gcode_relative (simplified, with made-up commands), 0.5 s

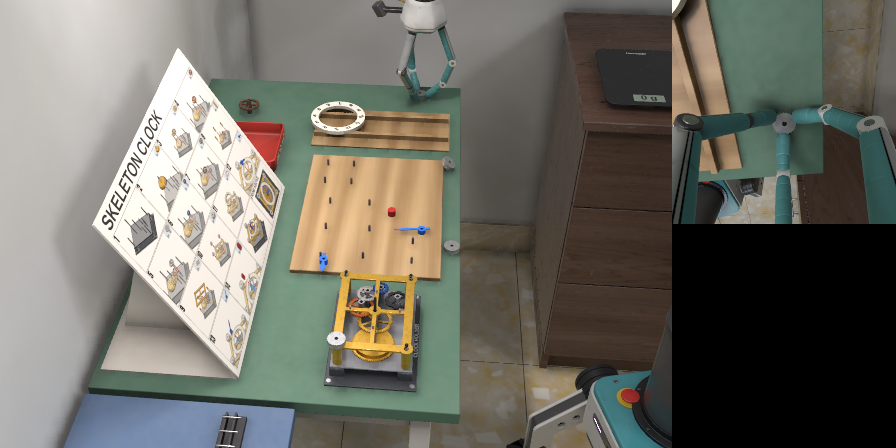R 401 -523 13, 0 0 -100, -76 -65 0, 18, tips 0 -15 198, 14 8 199, -13 7 198. Base. Camera 770 931 946, -10 -76 -65, -99 15 -2

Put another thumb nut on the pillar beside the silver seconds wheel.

G91 G1 X22.9 Y52.7 Z20.9 A0.1 B0.0 C16.4 S3.0
